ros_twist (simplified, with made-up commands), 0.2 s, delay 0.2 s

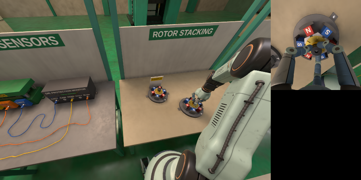R 353 -351 87, 0 -1 -100, -100 -8 0, 23, tips 0 -18 145, 20 0 145, -12 16 145. Base. Camera 48 196 700, 64 -12 -76, -18 -98 0

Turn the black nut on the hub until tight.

twist: {linear: {x: 0.000, y: -0.002, z: 0.001}, angular: {x: 0.00, y: 0.00, z: 0.28}}
gripper: {position: 0.014}
thumb: {thumb_x: 0.000, thumb_y: -0.126, thumb_z: 0.070}
index: {index_x: 0.200, index_y: 0.040, index_z: 0.135}
middle: {middle_x: -0.150, middle_y: 0.135, middle_z: 0.135}
cmd_vel: {linear: {x: 0.000, y: 0.000}, angular: {z: 0.00}}
